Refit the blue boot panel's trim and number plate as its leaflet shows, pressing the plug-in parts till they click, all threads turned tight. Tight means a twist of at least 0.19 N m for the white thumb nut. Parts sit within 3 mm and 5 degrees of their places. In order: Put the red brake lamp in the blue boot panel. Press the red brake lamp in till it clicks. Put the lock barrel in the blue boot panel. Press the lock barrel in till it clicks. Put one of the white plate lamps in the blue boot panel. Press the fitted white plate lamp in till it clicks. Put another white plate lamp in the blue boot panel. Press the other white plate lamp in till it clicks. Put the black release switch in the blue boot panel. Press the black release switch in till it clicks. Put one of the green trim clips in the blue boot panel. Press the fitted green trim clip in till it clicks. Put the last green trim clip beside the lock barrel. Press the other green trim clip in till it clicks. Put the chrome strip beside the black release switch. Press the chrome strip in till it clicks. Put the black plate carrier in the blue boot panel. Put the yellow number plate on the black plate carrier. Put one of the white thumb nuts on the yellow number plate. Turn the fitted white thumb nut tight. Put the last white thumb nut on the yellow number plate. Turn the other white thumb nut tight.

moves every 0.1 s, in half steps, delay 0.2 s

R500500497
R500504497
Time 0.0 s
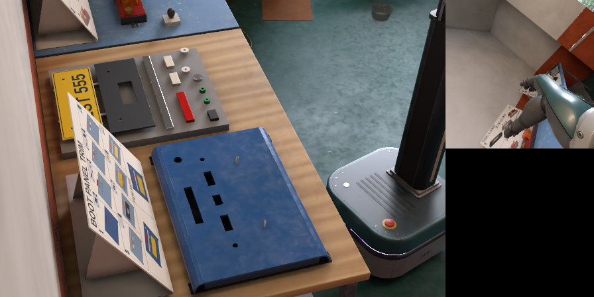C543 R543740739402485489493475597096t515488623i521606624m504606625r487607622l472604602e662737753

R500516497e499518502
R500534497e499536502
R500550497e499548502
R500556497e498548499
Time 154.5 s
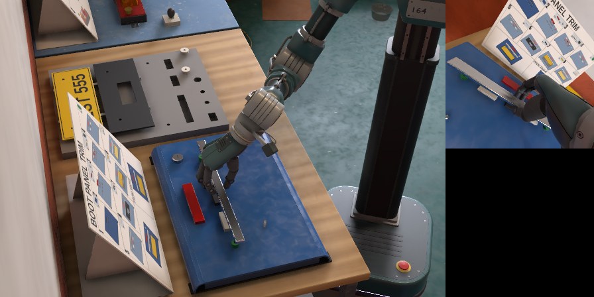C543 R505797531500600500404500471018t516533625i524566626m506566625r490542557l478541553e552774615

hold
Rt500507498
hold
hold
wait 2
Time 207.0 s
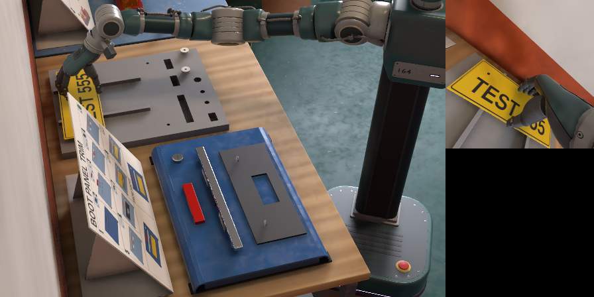C543 R411800622503600501404504472071t515504626i521589626m504591625r488592622l473593608e512765648

Rt500515501i500492501m500496500
Rt500501500i500501500m500501500
Rt500502500i500499500m500499500
Rt500494499i500505499m500502500
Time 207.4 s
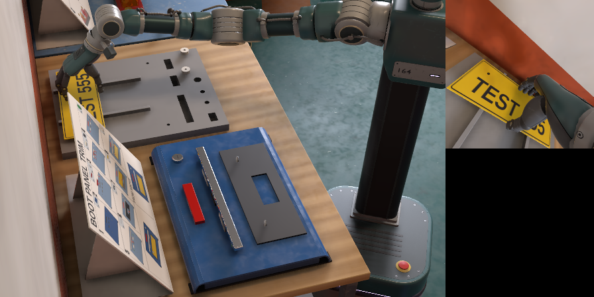C543 R411800622503600501404504472072t515503625i521589626m504591625r488592622l473593608e512765648

hold
hold
hold
Ri499500502m500514500r500508500
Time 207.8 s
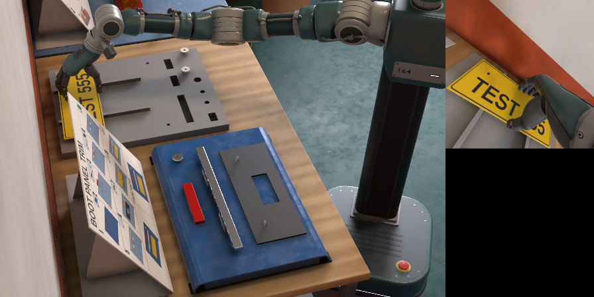C543 R411800622503600501404504472074t515502625i521591625m504591625r488592622l473593608e512765648

Ri501517496m500518498r499517497
Ri502517496m500518498r498517496
Ri503517495m500518496r498517495
Ri502516493m500517495r498517493
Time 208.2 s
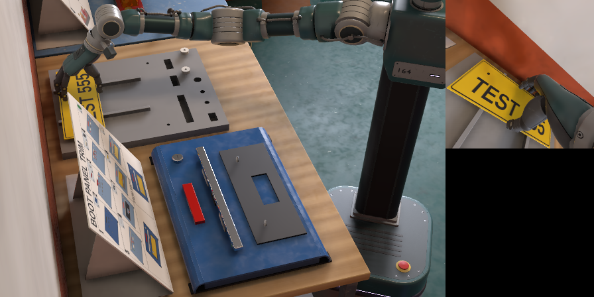C543 R411800622503600501404504472087t515502625i521601624m504606625r487605620l473593608e512765648

Ri502516492m500515495r498515493
Ri501513492m500511496r499512494
Ri501512492m500508497r499508496
Ri501509493m500507498r500506497
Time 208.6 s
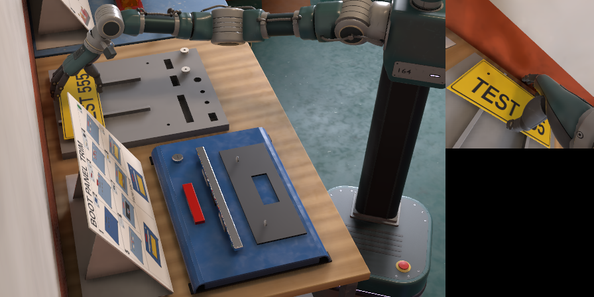C543 R411800622503600501404504472096t515502625i524623615m504627619r485625612l473593608e512765648

Ri501509492m500506498r500506497
Ri500506495m500505498r500505497
hold
Ri500504496m500501499
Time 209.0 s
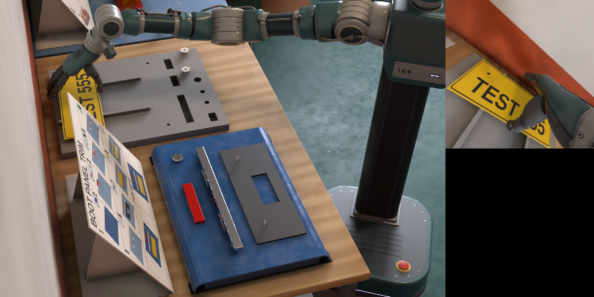C543 R411800622503600501404504472096t515501625i525633608m504636616r484635607l473593608e512765648

R509504501500502500500
R516514502500504500500
R518526503500506500500i500499500
R515534503e507518510
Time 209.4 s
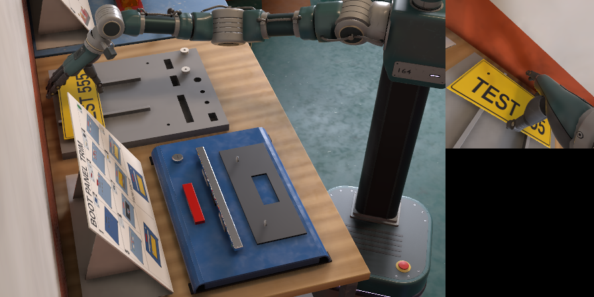C543 R412801622503600501404504474096t515501625i525638603m504638615r484636606l473593608e513766649

R509536501
R506530502i500499501
R504518501i500499502
R504508501
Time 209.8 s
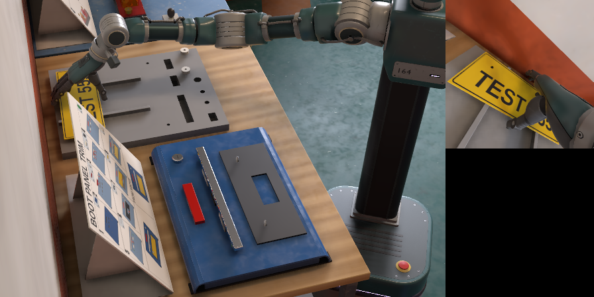C543 R413808622503600501403504475096t515501625i525637604m504638615r484636606l473593608e514770651

Ri500501500
hold
Ri500502498
hold
hold
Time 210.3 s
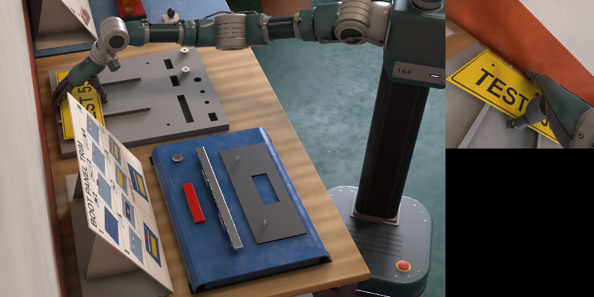C543 R413809622503600501403504475096t515502625i525638604m504638615r484636606l473593608e514771651

Ri501502498
R503498500
hold
Ri500501499
R504498501
hold
Ri499497503m500493504r501495504
Ri498495505r501494505
Ri497496504m500493504r501494505
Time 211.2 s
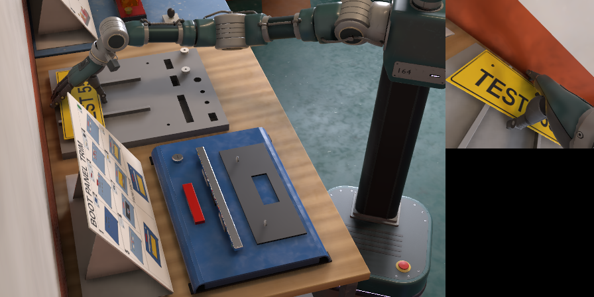C543 R413809622503600501403504475096t515501625i526640601m504638615r484636606l473593608e514770651

Ri499494505m499493504r500494504
Ri500494505m499493504r499493504
Ri500494505m499493504r499493504
Ri500494504m500493503r500493504
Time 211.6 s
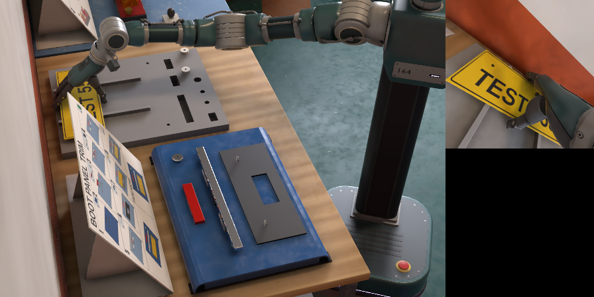C543 R413809622503600501403504475096t515502625i523635607m504629620r485629612l473593608e514770651

Ri500494504m500493503r501493504
Ri500494504m500493503r501493503
R506500502i499494504m500493503r501493503
Ri499494504m500493503r501493503
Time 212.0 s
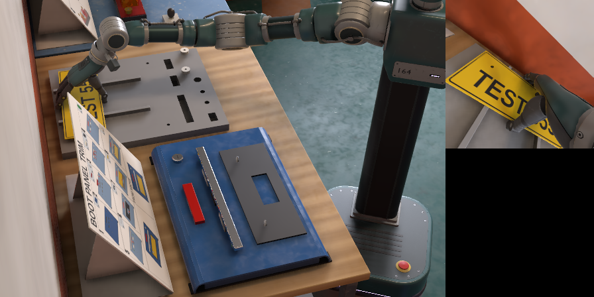C543 R413809622503600501403503475096t516500624i524626613m503623623r485622616l473593608e514770651

Rt499504500i499493503m500494502r501493503
Ri500493503r501493503
hold
hold
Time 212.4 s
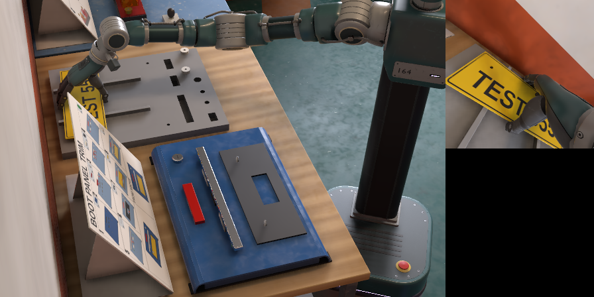C543 R412809622502600501403503475096t516497624i523619617m503620624r485617618l473593608e514770651

R506500502
R506498502
R506496502
R506494502
R506488502
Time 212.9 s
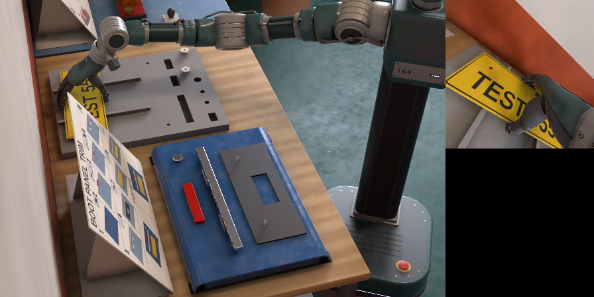C543 R413809622503600501403503475096t515496623i523618618m503619624r485616619l473593608e514770651

R506482499m500497501
R504478498m500496501
R506476499m500496501
R504476501m500496501
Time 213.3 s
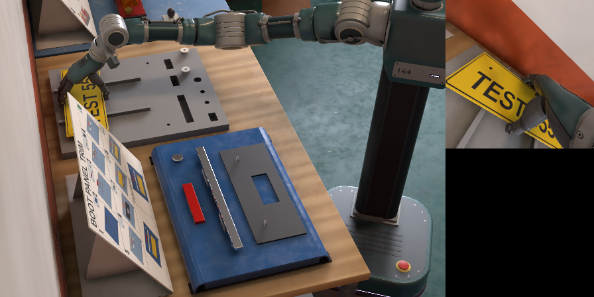C543 R413807622503600501403504475096t516496623i523617618m503617625r485616619l473593608e514770651

R504478501t499508501m500496501
R504482501m500495501r501496502
R504486501
hold
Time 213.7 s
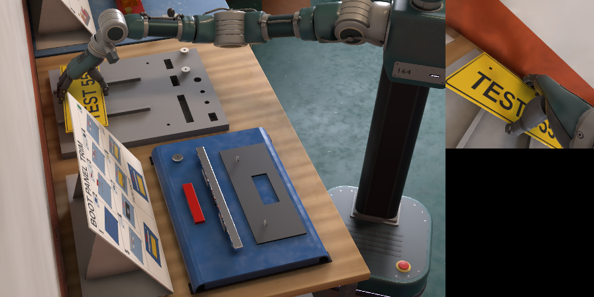C543 R413803622504600501403504475096t516495623i523617618m503615626r485615619l473593608e514768651

hold
hold
hold
hold
hold
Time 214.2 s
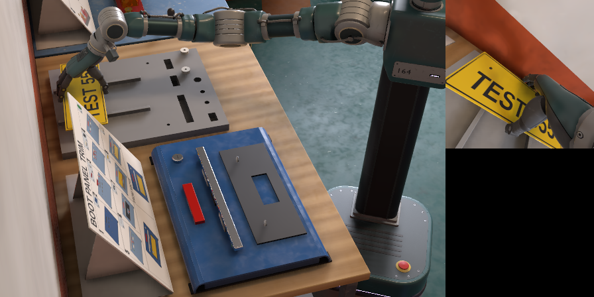C543 R413802622504600501403504475096t515495623i523617618m503614626r485615620l473593608e513768651

hold
R510496500
R514496501
R523496499
R528494498
R537494497
R544494497
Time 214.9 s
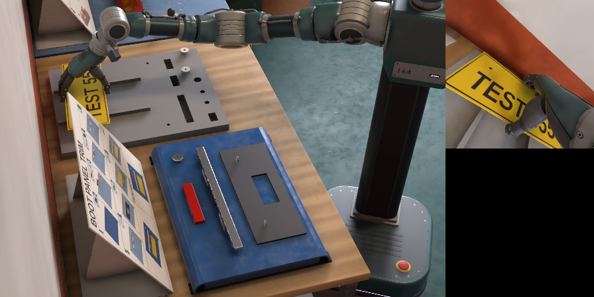C543 R415802622503600501403503475096t515495623i523617618m503614626r485615620l473593608e515771653

R554494497
R562494496
R572492495
R581490494
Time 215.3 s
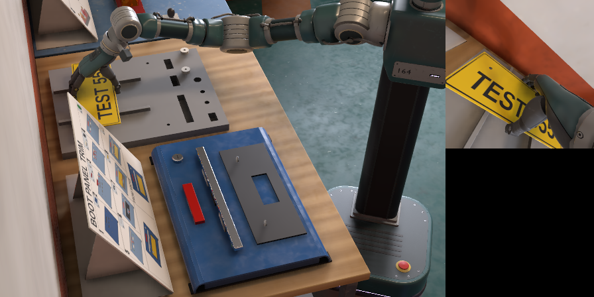C543 R424801621503600501403503475096t515495623i523616618m503614626r485615620l473593608e520779658

R587490492e538538530
R593490491e539536531
R596492490
R597492486
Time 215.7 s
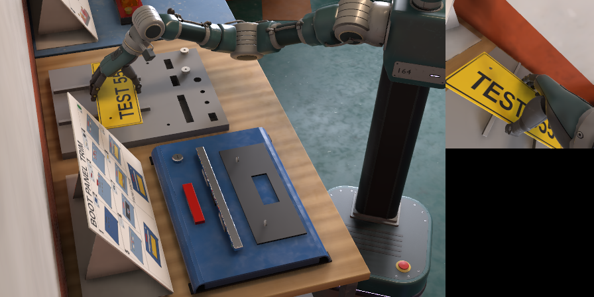C543 R440800620503600501403503475096t515495623i523616618m503614626r485615620l473593608e529788664

R594492476
R591492470500498500500
R590494461
R587496454e518514506
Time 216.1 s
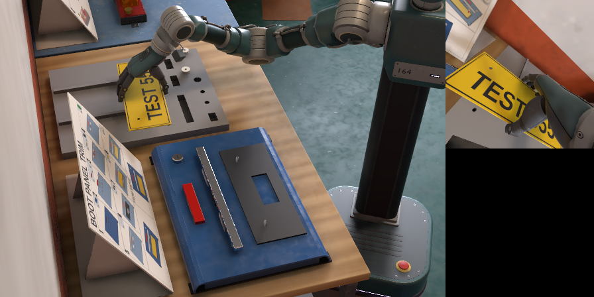C543 R457798617503600501403503475096t515495623i523616618m503614626r485615620l473593608e535794667

R583496446500498500500
R578498440500496500500
R572498434
R568498430500498500500
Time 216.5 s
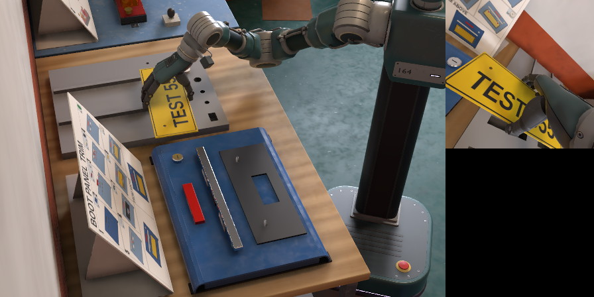C543 R476798607501600501403501474096t515495623i523616618m503614626r485615620l473593608e539798667

R564498425500498500500
R562500424500496500500
R561498423e460468481
R559498425500498500500e451450486
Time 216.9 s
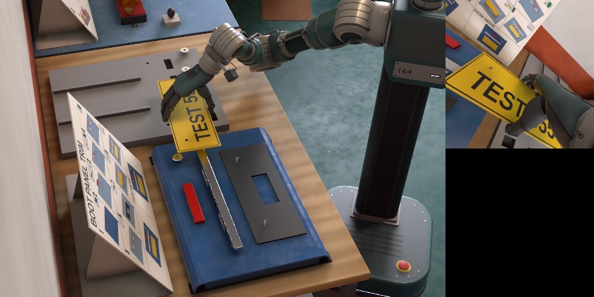C543 R489798593501600501404501473096t515495623i523616618m503614626r485615620l473593608e535797662

R559498425499498502500e443434483
R561498423499498502500e439432471
R563498422
R562498424500498500500e450450437
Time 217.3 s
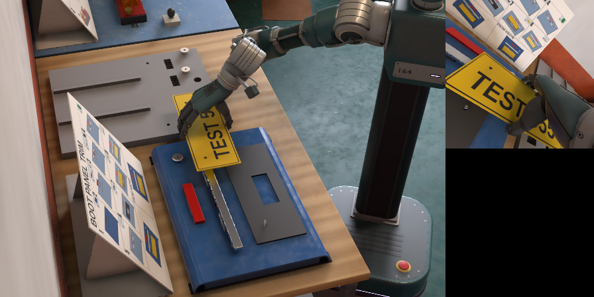C543 R499798579500600501404500471096t515495623i523616618m503614626r485615620l473593608e527789660

R559498429e455452436
R555498434498496499500e462452436
R549498439e470454432
R545498444e484488429
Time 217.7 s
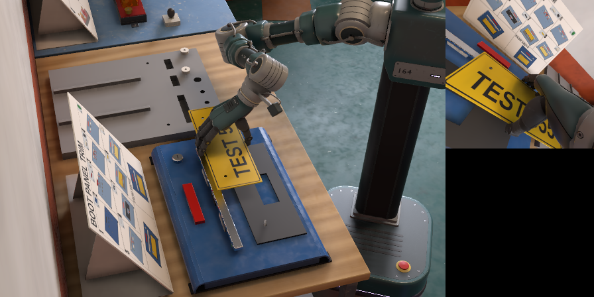C543 R511798564499600501405500470096t515495623i523616618m503614626r485615620l473593608e516776648

R544498446e498520424
R550500445e506532420
R548498444499500502500e507520419
R546498447e501496427
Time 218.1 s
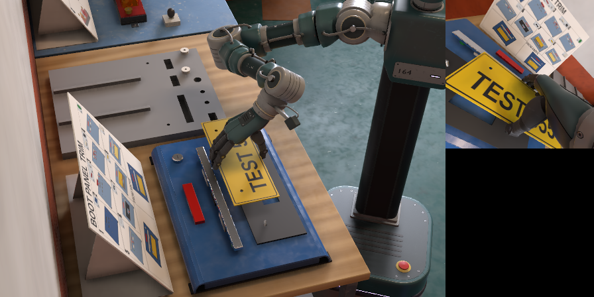C543 R521799552500600501405500470096t515495623i523616618m503614626r485615620l473593608e512775629

R540498455e497478439
R533500465e497478456
R525502472e500486466
R520506480e499488477
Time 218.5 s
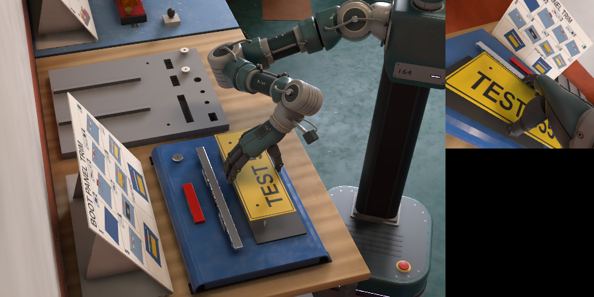C543 R529799541499600501405499470096t515495623i523616618m503614626r485615620l473593608e512773615

R514508488500498500500e498492489
Re498496499
R503502500
hold
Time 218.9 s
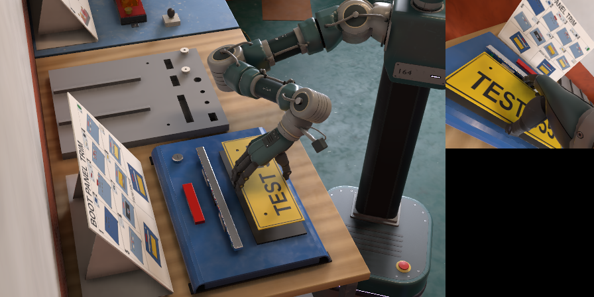C543 R532800538499600501405499470096t515495623i523616618m503614626r485615620l473593608e512772612

hold
hold
hold
hold
hold
R502498501
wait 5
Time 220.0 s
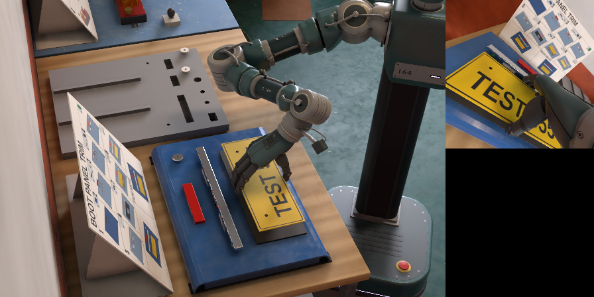C543 R532801537499600501405500469096t515495623i523616618m503614626r485615620l473593608e512772612

R502504504500502500500
R501512506
R502514504
R500512503
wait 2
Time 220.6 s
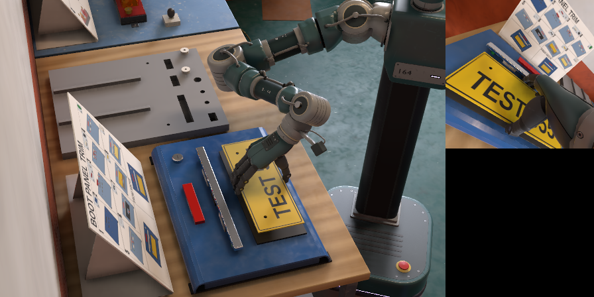C543 R531803538499600501405500470096t515495623i523616618m503614626r485615620l473593608e512772613

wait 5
R504498501
hold
R504500501
R503502502
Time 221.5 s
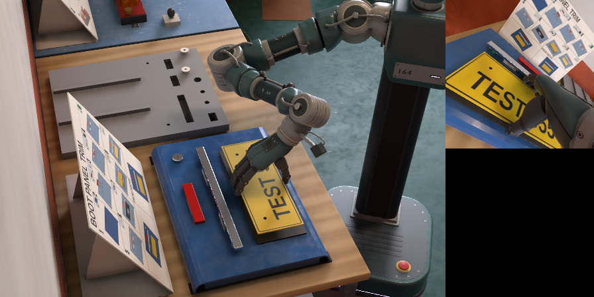C543 R531804538499600501405500470096t515495623i523616618m503614626r485615620l473593608e512773613

R502504501
R502504501
R502504501
R503504502
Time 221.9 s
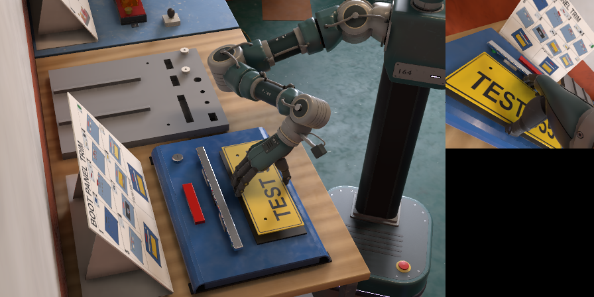C543 R532805538499600501405500470096t515495623i523616618m503614626r485615620l473593608e512773613

R503504502
R502504501
hold
hold
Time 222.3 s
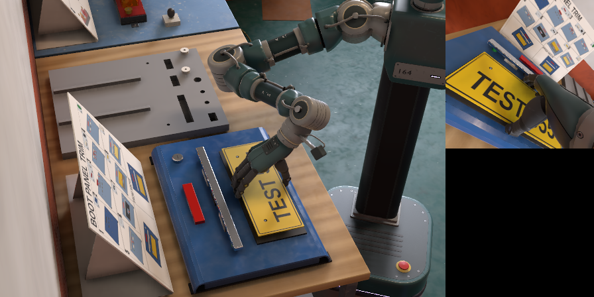C543 R532806538499600501405500470096t515495623i523616618m503614626r485615620l473593608e512773614

Rr501496502
Rr501495502
hold
hold
Rt497496499i501503498m500507497r499507497
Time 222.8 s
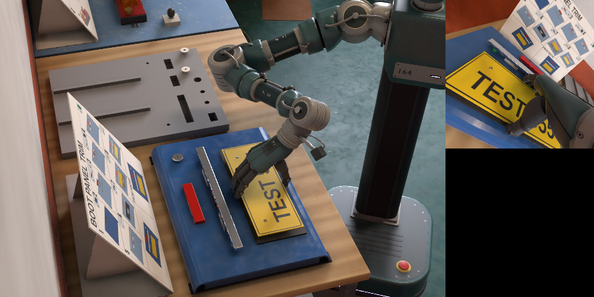C543 R532806538499600501405500470096t516494623i523616618m503614626r485614620l473593608e512773614

Rt497490498i502502499r498507497
Ri504502498m501507497r497507497
Rt499491497i502504497m501507497r499507496
Rt499491497i500506496m501507497r500507496
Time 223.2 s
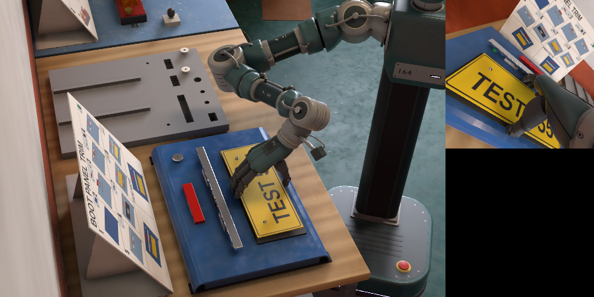C543 R532806538499600501405500470096t513488622i525618617m503620623r484620617l473593608e512773614

Rt499492497i498507496m500507497r501506496
R503500502t499494497i499506496m500507496r501505496
Rt500494497i500506496m500506497r501504497
Rt500497499i500506496r500505496
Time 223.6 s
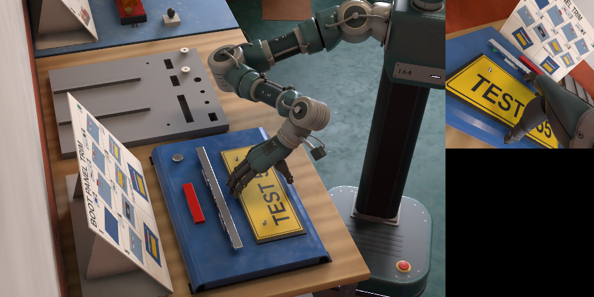C543 R532806538499600501405500470096t512478619i525625613m504629619r484628613l473593608e512773614

Ri500505496m500503499r500505496
Rt500497499i500504497m500503499
Ri500503498m500503499r500503498
Rm500503499
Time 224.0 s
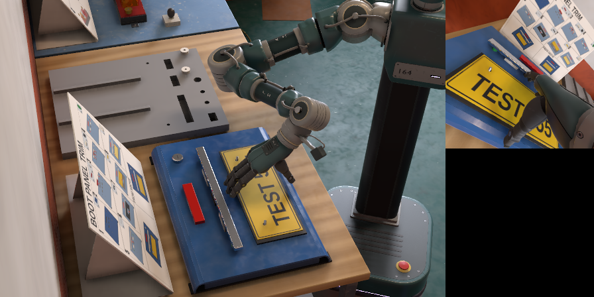C543 R532806538499600501405500470096t512478619i525632608m504634617r484634608l473593608e512773614

R502492501i500503497m500502499
R502482501
R502468501e496482495
R503460500e493474493
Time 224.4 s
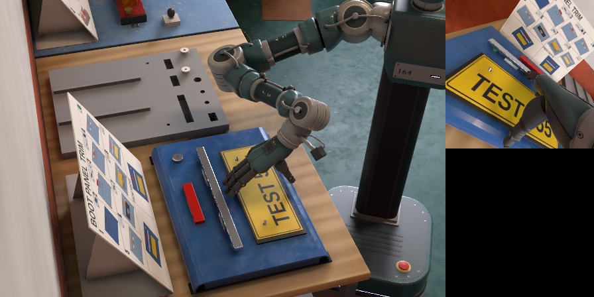C543 R532806538499600501405500470096t512475617i525636605m504638615r484637606l473593608e512773613

R503460500e493474493
R503468502e495482496
R503480502e496484499
Re497490500
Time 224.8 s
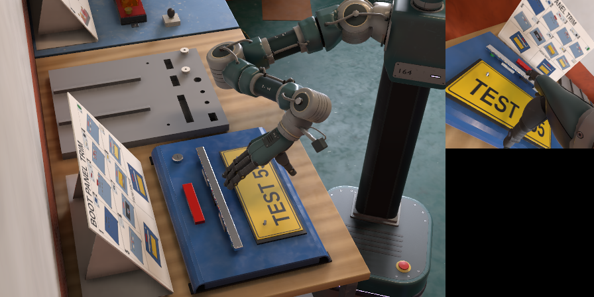C543 R532799538499600501405500470096t512475617i525637604m504638615r484637606l473593608e511769612

hold
hold
R502498501
hold
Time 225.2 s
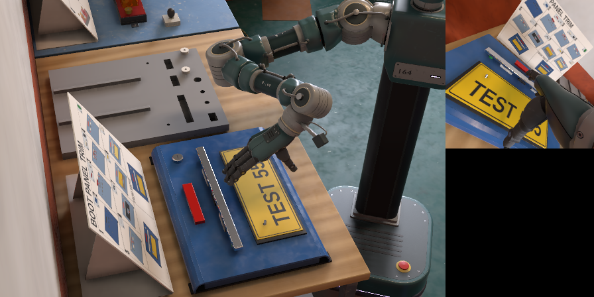C543 R532797538499600501405500470096t512474617i525637604m504638615r484637606l473593608e511768611

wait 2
Rt500499499i500499502m500498501
Rt500502501i496492508m500477509r500494504l500498501
Rt502508504i493481515m500433503r501457514l502480503
Rt502512506i491473517m501415473r504415494l505456491
Rt503511505i494477512m502436452r506417458l507449464
Rm502474459r505453447l503470452
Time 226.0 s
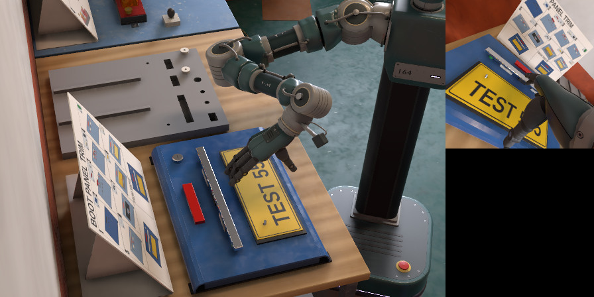C543 R532797538499600501405500470096t513476618i521629612m504607625r484622615l473587610e511768612

Rm501495481l501492467
Rm501499494l499502485
Rt500501500l500501496
R502496501m500500499r500500499l500501497
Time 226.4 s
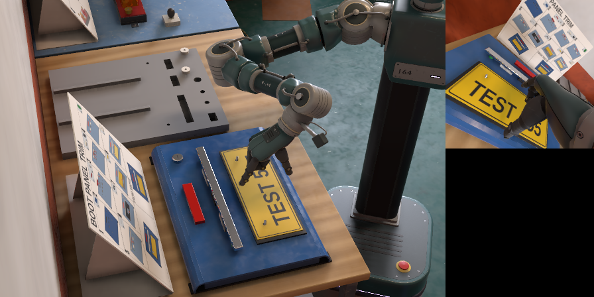C543 R532797538499600501405500470072t515487623i515604624m506544576r490540568l479538564e511768612

R502488501e500490503
R502476501e500476503
R503464502e500462503
R503454502e499456502
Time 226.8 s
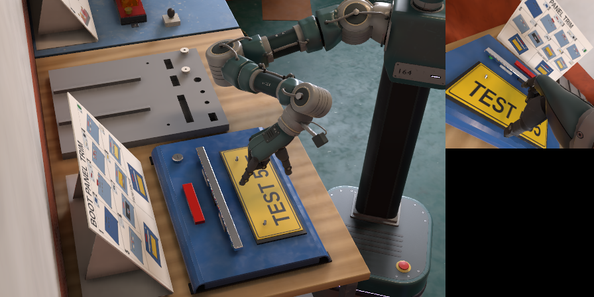C543 R531795538499600501405500470071t515488623i515604624m506544574r490540566l478539560e511766612

R502446501e500456500
R502446501e500456500
R503454500e499456502
R504460501e500458503
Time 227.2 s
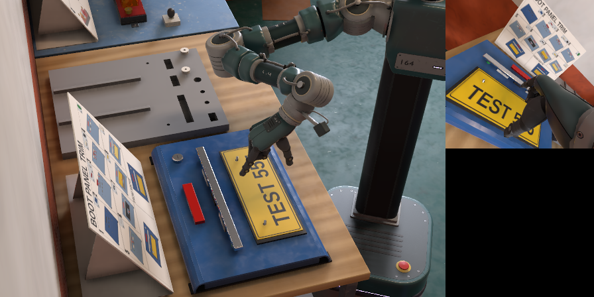C543 R531786538499600501405500470071t515488623i515604624m506544574r490540566l478539560e511757611

R503456502e500456503
R503452502e500454503
R502452501e498452503
R502460501e499456504
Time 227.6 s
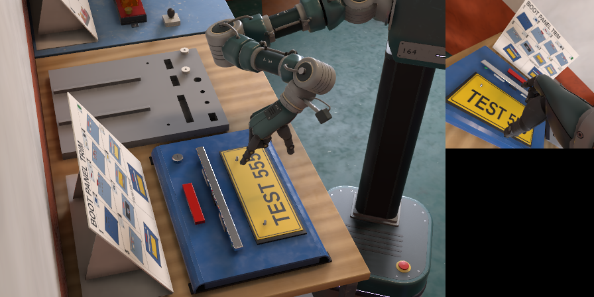C543 R532778538499600501405500470071t515488623i515604624m506544574r490540566l478539560e511751611

R502456501e500456503
R503454502e500454503
R503452502e499452502
R503460502e498458503
